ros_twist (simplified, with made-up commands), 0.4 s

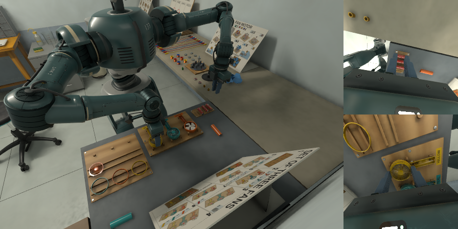R 360 -125 41, 0 1 -100, -95 32 0, 54. L 361 284 91, 0 -1 -100, 97 -25 0, 19. Base. Camera 730 -356 592, -54 48 -69, 67 74 -2

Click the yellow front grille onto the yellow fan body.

right_twist: {linear: {x: 0.000, y: 0.000, z: 0.005}, angular: {x: 0.00, y: 0.00, z: 0.00}}
right_gripper: {position: 0.069}
left_twist: {linear: {x: 0.000, y: 0.000, z: 0.000}, angular: {x: 0.00, y: 0.00, z: 0.00}}
left_gripper: {position: 0.019}
cmd_vel: {linear: {x: 0.000, y: 0.000}, angular: {z: 0.000}}
